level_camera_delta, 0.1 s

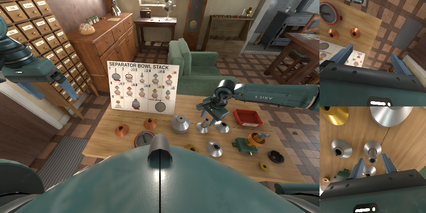R 253 481 312, 1 100 0, -46 0 89, 52. L -353 256 262, 0 100 0, -100 0 0, 110. Base. Head 0 50. Camera 571, 0 77 64, 100 0 0

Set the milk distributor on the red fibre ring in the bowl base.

R501514500500500501462 L500500500 B500500500
